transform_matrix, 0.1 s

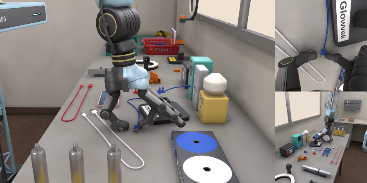R 607 -185 7, 15 -4 -99, 98 14 14, 22, tips 0 -24 158, 30 123 159, 0 22 160, -30 124 157. Camera 721 -830 351, -15 93 -34, 99 16 1
matrix: -0.138 0.980 0.145 0.607 0.989 0.145 -0.041 -0.185 -0.061 0.138 -0.989 0.007; gripper: 0.022; thumb: 0.000 -0.024 0.158; index: 0.030 0.123 0.159; middle: 0.000 0.022 0.160; ring: -0.030 0.124 0.157

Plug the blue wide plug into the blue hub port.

matrix: -0.086 0.987 0.137 0.597 0.993 0.097 -0.072 -0.183 -0.084 0.130 -0.988 0.007; index: 0.030 0.125 0.157
